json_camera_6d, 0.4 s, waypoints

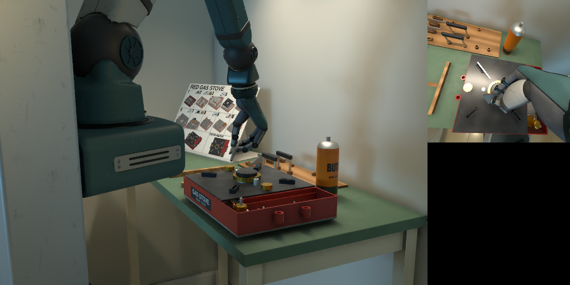R 62 4 1139, -49 78 40, 87 49 10, 0, tips 15 39 124, 22 53 125, 4 54 126. Base. Camera 383, -1 -98 -19
{"arm": {"position": [0.062, 0.004, 1.139], "rotation": [0.121, -0.395, 0.911, 0.865, 0.491, 0.098], "gripper": 0.000, "thumb": [0.015, 0.039, 0.124], "index": [0.022, 0.053, 0.125], "middle": [0.004, 0.054, 0.126]}, "base": [0.000, 0.000, 0.000]}

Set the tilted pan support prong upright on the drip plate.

{"arm": {"position": [0.101, 0.007, 1.124], "rotation": [0.627, -0.059, 0.777, 0.595, 0.681, -0.427], "gripper": 0.000, "thumb": [0.018, 0.061, 0.115], "index": [0.020, 0.040, 0.119], "middle": [0.005, 0.045, 0.121]}, "base": [0.000, 0.000, 0.000]}
